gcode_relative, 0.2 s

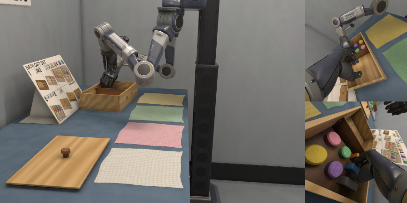R 450 -99 55, 36 -2 -93, 9 100 2, 29, tips 15 23 125, 21 67 126, 4 69 125, -12 67 121, -28 64 109. L 372 146 202, 0 0 -100, 1 100 0, 29, tips 15 -25 125, 21 -68 125, 4 -69 125, -12 -69 122, -28 -72 110. Base. Camera 34 1750 475, 8 -96 -26, -100 -8 2

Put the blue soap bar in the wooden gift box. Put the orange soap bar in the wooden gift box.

T1 G91 G1 X-0.2 Y-0.2 Z5.6 A0.0 B0.0 C0.0 S29.9
T2 G91 G1 X0.0 Y0.0 Z0.0 A0.0 B0.0 C0.0 S28.2
